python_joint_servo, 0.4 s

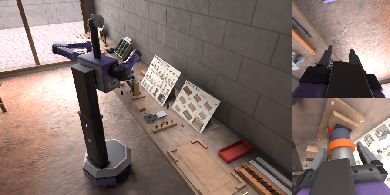R joints 103 -13 48 81 73 95 131, 449 -11 111, 15 -51 -84, 96 28 0, 94. L joints 59 114 116 121 -52 -97 -116, 330 501 252, 0 0 -100, -43 90 0, 52. Torso joints 814. Base. Camera -938 -1329 1131, 66 54 -52, 63 -77 -1
right.servo_j([1.806, -0.233, 0.836, 1.414, 1.273, 1.661, 2.286])
right.gripper.move(0.094)
left.servo_j([1.028, 1.987, 2.016, 2.107, -0.910, -1.691, -2.026])
left.gripper.move(0.052)
torso.move(0.814)
base.move(0.000, 0.000, 0.000)

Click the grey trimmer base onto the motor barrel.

right.servo_j([1.857, -0.214, 0.861, 1.450, 1.286, 1.685, 2.269])
left.servo_j([1.028, 1.988, 2.016, 2.108, -0.910, -1.691, -2.026])
